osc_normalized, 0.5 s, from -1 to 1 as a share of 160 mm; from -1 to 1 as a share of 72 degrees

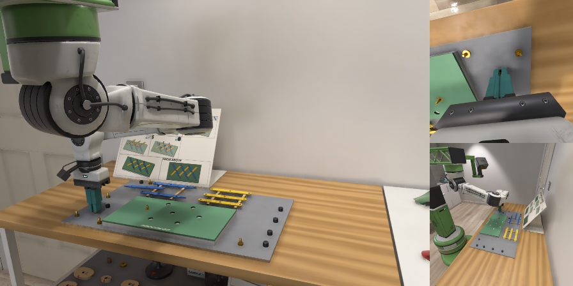R 613 274 28, 0 0 -100, -8 100 0, 5. Base. Camera -76 -484 461, 87 43 -25, 44 -90 -4

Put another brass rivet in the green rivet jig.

[0.009, -0.045, 0.175, 0.000, 0.000, 0.000, 1.00, 0.000, 0.000, 0.000]
